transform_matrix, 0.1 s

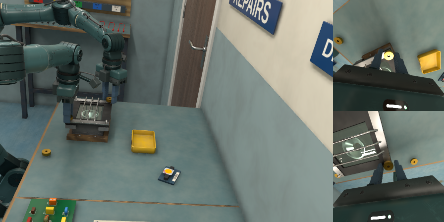R 393 -154 89, -1 0 -100, -13 -99 0, 32. L 529 -11 89, -1 -1 -100, 70 -71 1, 32. Base. Camera 456 -1119 623, 23 86 -45, 97 -19 13
right matrix: 0.991 -0.131 -0.012 0.393 -0.131 -0.991 -0.001 -0.154 -0.011 0.003 -1.000 0.089; gripper: 0.032
left matrix: 0.715 0.699 -0.006 0.529 0.699 -0.715 -0.014 -0.011 -0.014 0.005 -1.000 0.089; gripper: 0.032
base: 0.000 0.000 0.000

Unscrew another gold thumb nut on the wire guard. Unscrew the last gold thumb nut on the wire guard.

right matrix: 0.808 -0.589 -0.011 0.393 -0.589 -0.808 -0.006 -0.154 -0.005 0.011 -1.000 0.089
left matrix: 0.962 0.273 -0.005 0.529 0.273 -0.962 -0.013 -0.011 -0.008 0.011 -1.000 0.090
